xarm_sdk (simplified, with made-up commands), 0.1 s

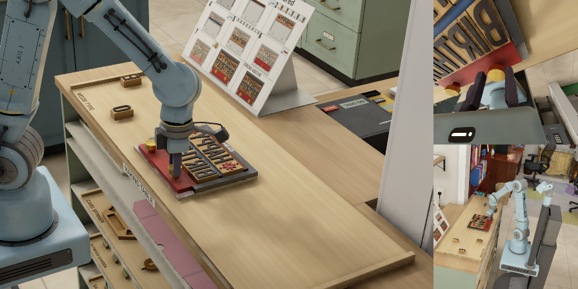R 353 -184 56, -1 0 -100, -29 -96 0, 35. Camera -199 -1320 860, 43 75 -51, 88 -48 3
arm.set_servo_cartesian([353.1, -183.6, 55.9, -179.9, 0.6, -16.6])
arm.set_gripper_position(418)

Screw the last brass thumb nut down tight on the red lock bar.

arm.set_servo_cartesian([359.8, -185.6, 56.9, -179.9, 0.6, 6.9])
